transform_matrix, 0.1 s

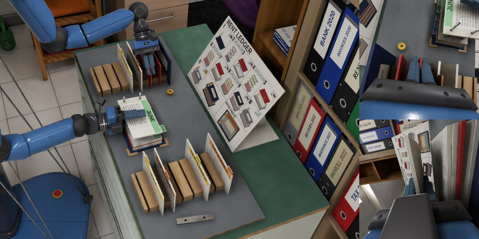R 497 35 87, 98 22 0, 0 0 -100, 22. L 520 256 97, 21 -56 -80, -94 -35 0, 8. Base. Camera 552 -1041 1309, 5 66 -75, 100 -2 5
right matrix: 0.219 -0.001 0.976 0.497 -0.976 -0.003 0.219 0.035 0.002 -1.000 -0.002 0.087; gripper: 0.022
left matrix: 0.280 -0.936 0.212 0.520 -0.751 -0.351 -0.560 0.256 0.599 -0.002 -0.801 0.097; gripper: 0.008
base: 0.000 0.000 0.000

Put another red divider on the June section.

right matrix: 0.220 -0.002 0.976 0.498 -0.976 -0.003 0.220 0.033 0.002 -1.000 -0.002 0.078
left matrix: 0.280 -0.936 0.212 0.520 -0.751 -0.351 -0.559 0.256 0.598 -0.002 -0.802 0.097; gripper: 0.000
